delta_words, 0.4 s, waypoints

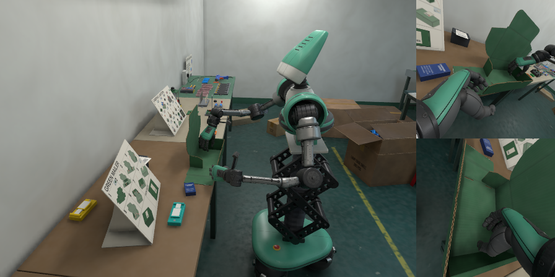R 6 781 1583, 4 98 21, -62 19 -76, 36, tips 15 22 124, 21 72 125, 4 72 125, -12 73 122, -28 75 109. L 72 749 1265, 25 45 86, 96 1 -28, 49, tips 15 -15 124, 21 -79 125, 4 -78 125, -13 -79 121, -28 -81 109. Base. Camera 824, 0 41 91, 100 0 0

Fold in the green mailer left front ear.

R left 1 down 28 tipaway 0 close 1t500500500i500499500m500501500l500500500 L right 23 down 19 near 1 tipaway 0 close 1t500500500m500500500r500500500l500500500 B500500500
